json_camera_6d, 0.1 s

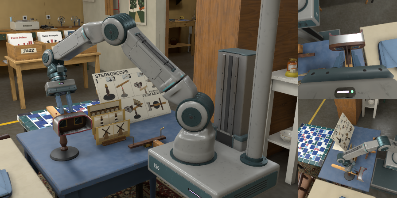R -321 46 1239, 29 94 -20, -85 16 -50, 25. Base. Camera 644, 0 -95 -30
{"arm": {"position": [-0.321, 0.046, 1.239], "rotation": [0.439, -0.310, -0.843, -0.851, 0.156, -0.501], "gripper": 0.025}, "base": [0.000, 0.000, 0.000]}

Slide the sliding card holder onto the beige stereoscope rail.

{"arm": {"position": [-0.303, 0.017, 1.247], "rotation": [0.384, -0.301, -0.873, -0.889, 0.137, -0.438], "gripper": 0.025}, "base": [0.000, 0.000, 0.000]}
